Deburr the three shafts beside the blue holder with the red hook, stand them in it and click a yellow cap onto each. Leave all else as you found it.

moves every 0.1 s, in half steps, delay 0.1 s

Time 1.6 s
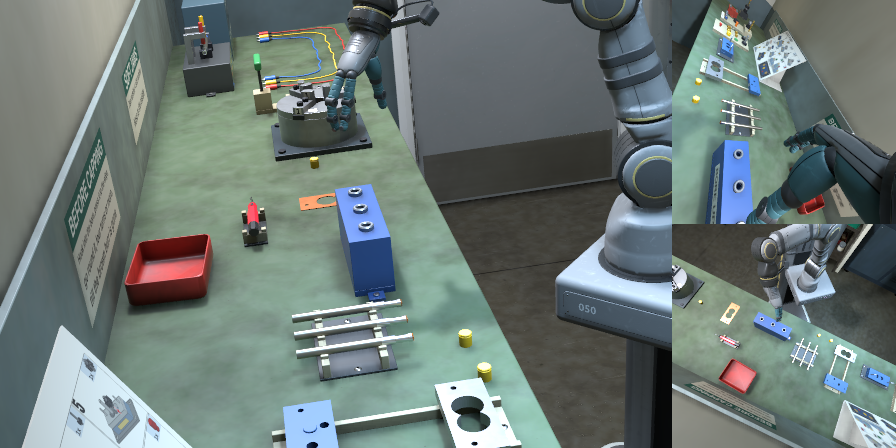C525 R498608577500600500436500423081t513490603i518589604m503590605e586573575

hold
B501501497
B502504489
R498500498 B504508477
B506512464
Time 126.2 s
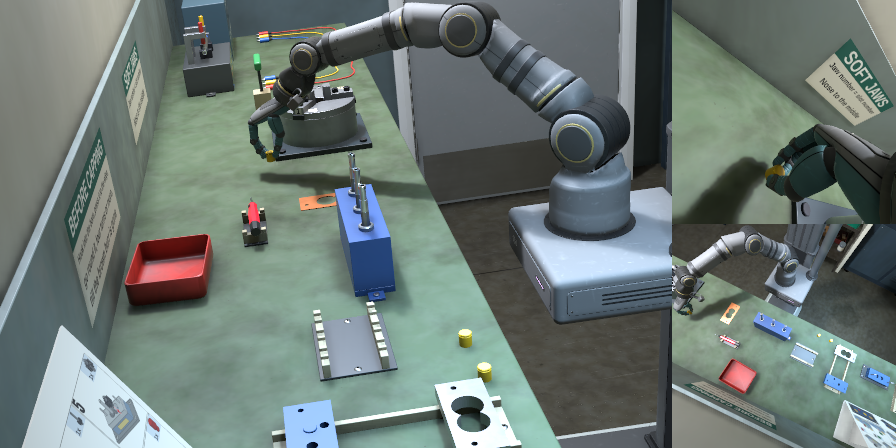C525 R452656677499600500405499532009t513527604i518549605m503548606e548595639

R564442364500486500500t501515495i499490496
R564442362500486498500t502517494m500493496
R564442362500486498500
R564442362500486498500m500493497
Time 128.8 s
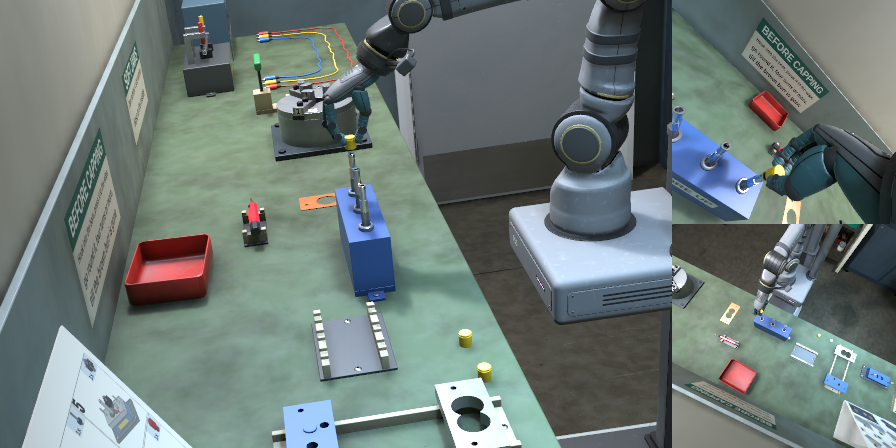C525 R492622592500600501400500504009t513527604i518549605m503548605e597572599

hold
R500502498498500502500
R498504496496500504500
R498506496
R498508498
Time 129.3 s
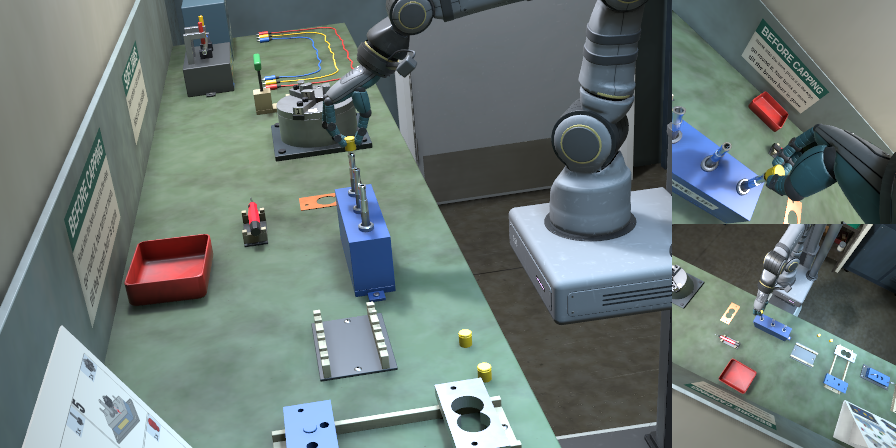C525 R492622591499600499400499504009t513527604i518549605m503548605e597572599

R498508500498500502500
R500510502t502512496i499493497
R500510502
R498510502
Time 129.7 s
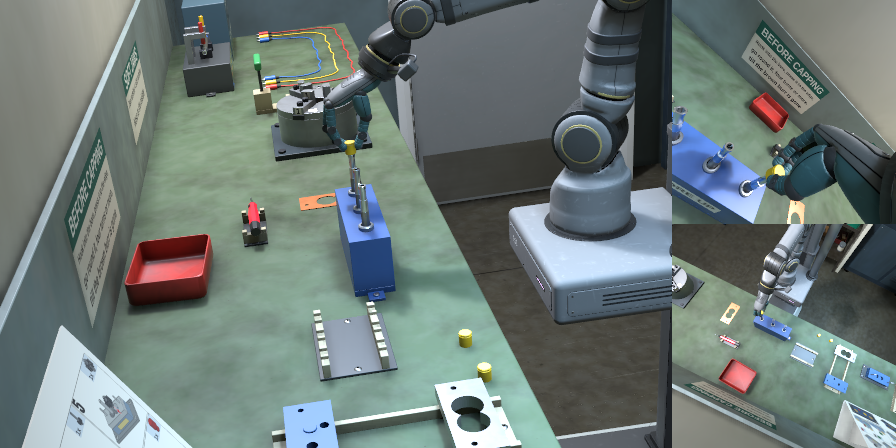C525 R492624591497600498400498504009t513527604i518549605m503548605e597572599

hold
hold
hold
hold
R500506502t501517494i499489496m501493497
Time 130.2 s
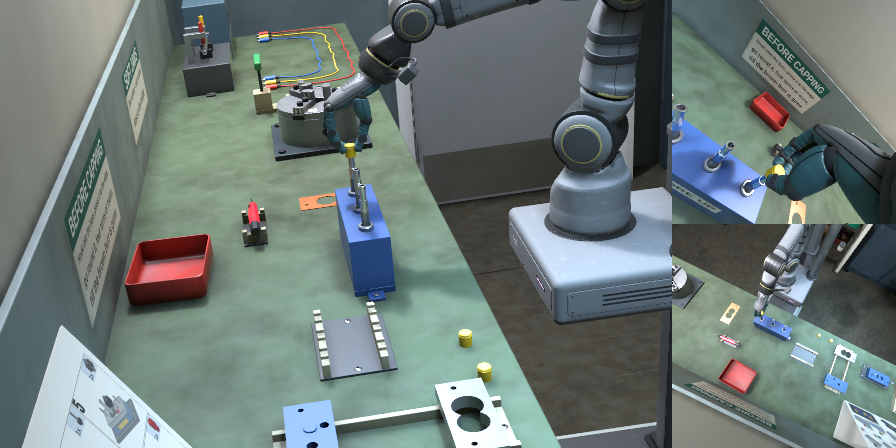C525 R492625591497600498400497504009t514527604i518549605m503548605e597572599

R500512502502500500500t501520493i499488495m501492497
R500516502
R498516502
R498516502
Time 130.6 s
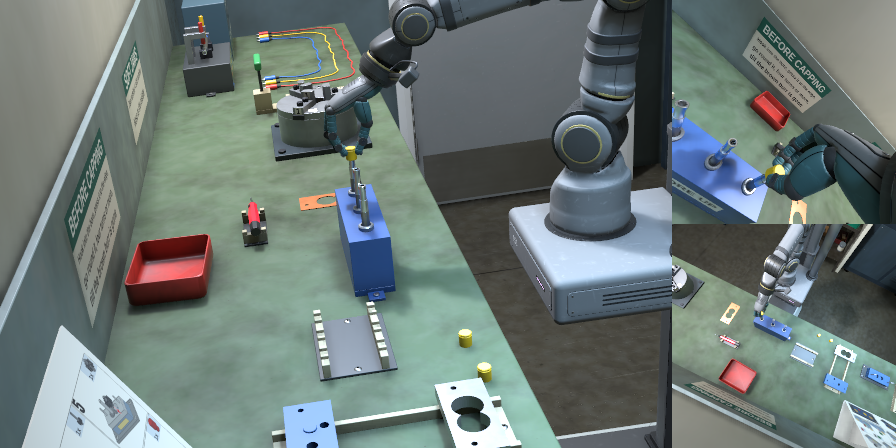C525 R492626591497600499400497504008t514527604i518549605m504548606e597572599

R498516502
R500514500
R500514500500500498500t501522491i499486494m500491495
R500514500t502525489i499485494m500490495
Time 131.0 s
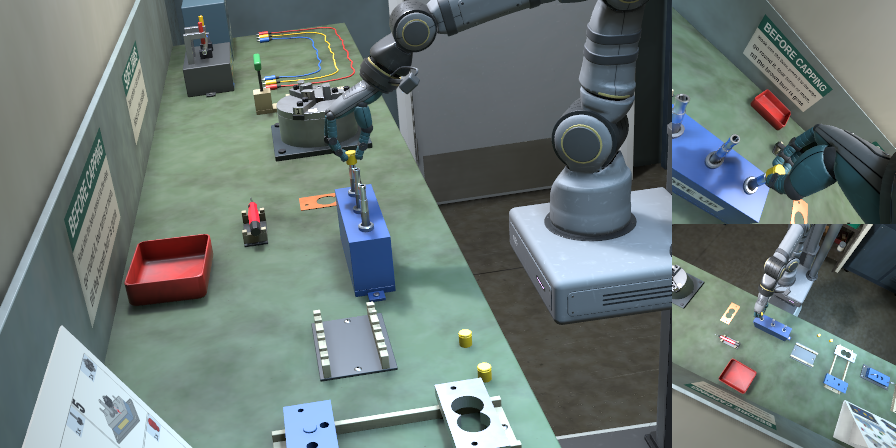C525 R492628591497600499400497504008t514527604i518548605m504548606e597572599

R498516500t502527487i498483492m500489494
Rm501488494
Rt502526488m501487494
hold
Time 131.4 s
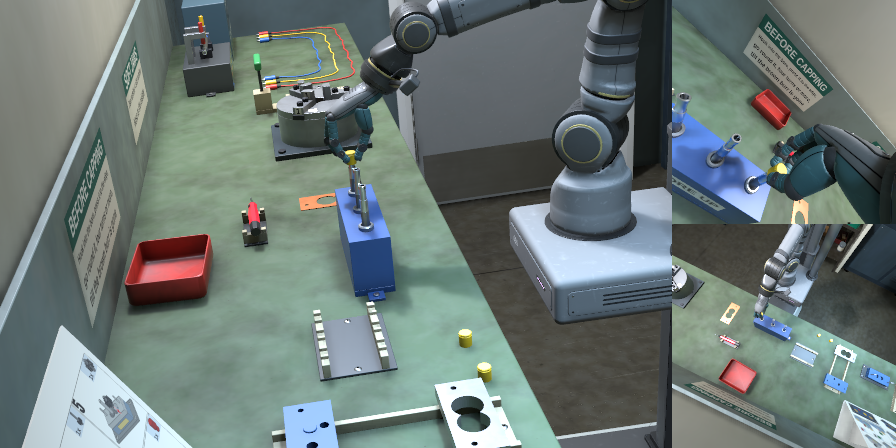C525 R492629591497600499400497504006t514529604i522546604m503548605e597572599

hold
R498506502t502520492i495488494m501490495
R500500502t501507498i498497499m501496499
R498498502t500499500i501501500m501500500
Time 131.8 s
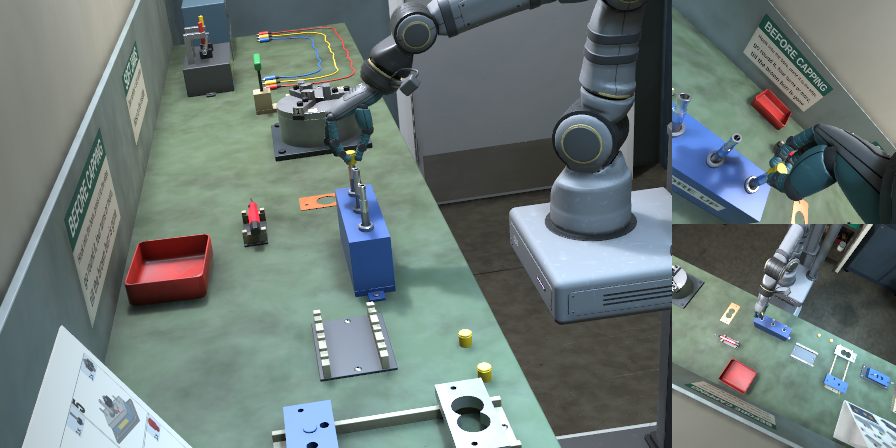C525 R492629591497600500400497504005t514529604i521545604m503549605e597572599

R500496500t500499500i501501500m500501500
R504478494498496500500t500499500i501502500m500502500
R516456485500488500500t500498500i500502500m500502500
R545448457500470500500t500495500i500507500m500507500
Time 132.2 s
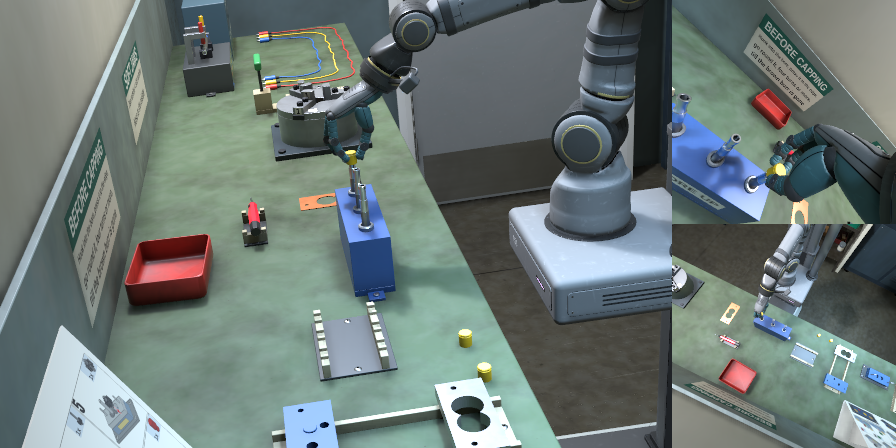C525 R492628591498600499400498504010t514526604i523548604m504551606e597573599

R574454428500450500500t499489501i498513501m500512499
R593474401500434498500t499490500i497514501m500512499
R596492383500426498500
R582518369500422498500i497505500m500502500
